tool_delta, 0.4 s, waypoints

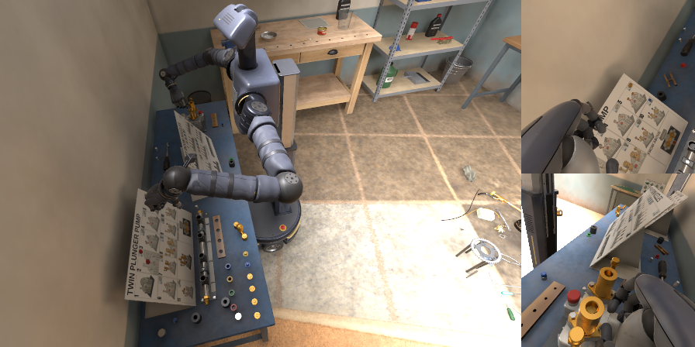R -496 936 1332, 37 93 4, 24 -5 -97, 6, tips 18 32 107, 18 62 108, 7 43 74, -10 40 66, -21 40 59. L -335 706 450, 0 100 0, 96 0 -29, 23, tips 17 -21 106, 16 -73 108, 6 -44 74, -10 -40 66, -21 -39 60. Base. Camera 1860, -3 77 63, 100 4 0

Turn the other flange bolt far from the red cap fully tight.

R490498527500500500499t500500500i500500500m500500500r500500500l500500500 L499501500500500500501t500500500i500500500m500500500r500500500l500500500 B500500500
